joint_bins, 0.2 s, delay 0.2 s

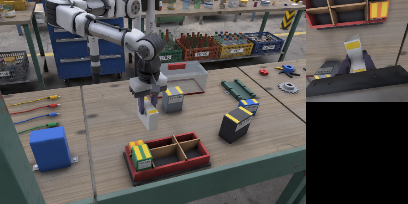R joints 56 98 -94 103 97 -85 37, 741 -45 915, 0 1 -100, 16 -99 -1, 34. Torso joints 641. Base. Camera 1349 -242 1413, -76 27 -59, 30 95 4

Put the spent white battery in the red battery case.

119 127 133 111 128 122 65 55 129 128 128 128
